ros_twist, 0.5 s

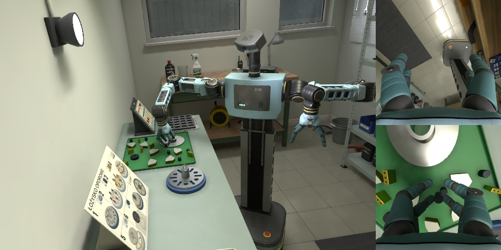R 293 -466 75, -20 -1 -98, -3 100 0, 20, tips 19 -18 131, 19 18 131, -19 16 130, -19 -15 130. L 330 300 208, 0 0 -100, 0 -100 0, 112, tips 19 66 131, 19 -66 131, -19 -66 131, -19 66 131. Base. Camera 1500 288 783, -82 -41 -40, -41 91 -8

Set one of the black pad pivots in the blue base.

right_twist: {linear: {x: 0.142, y: 0.172, z: 0.015}, angular: {x: 0.00, y: 0.00, z: 0.14}}
right_gripper: {position: 0.020}
right_thumb: {thumb_x: 0.000, thumb_y: 0.000, thumb_z: 0.000}
right_index: {index_x: 0.000, index_y: 0.000, index_z: 0.000}
right_middle: {middle_x: 0.000, middle_y: 0.000, middle_z: 0.000}
right_ring: {ring_x: 0.000, ring_y: 0.000, ring_z: 0.000}
left_twist: {linear: {x: 0.000, y: 0.000, z: 0.000}, angular: {x: 0.00, y: 0.00, z: 0.00}}
left_gripper: {position: 0.112}
left_thumb: {thumb_x: 0.000, thumb_y: 0.000, thumb_z: 0.000}
left_index: {index_x: 0.000, index_y: 0.000, index_z: 0.000}
left_middle: {middle_x: 0.000, middle_y: 0.000, middle_z: 0.000}
left_ring: {ring_x: 0.000, ring_y: 0.000, ring_z: 0.000}
cmd_vel: {linear: {x: 0.000, y: 0.000}, angular: {z: 0.000}}
